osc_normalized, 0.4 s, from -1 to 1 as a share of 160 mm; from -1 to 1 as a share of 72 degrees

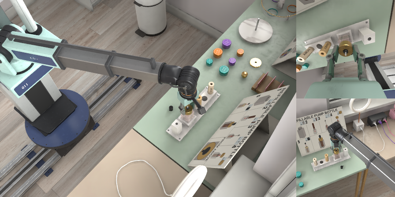R 854 295 894, 0 0 -100, -27 -96 0, 40. Base. Camera 1248 -250 2127, -39 33 -86, 75 65 -9

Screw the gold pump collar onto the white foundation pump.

[0.000, 0.002, -0.002, 0.000, 0.000, -0.662, 0.27, 0.000, 0.000, 0.000]
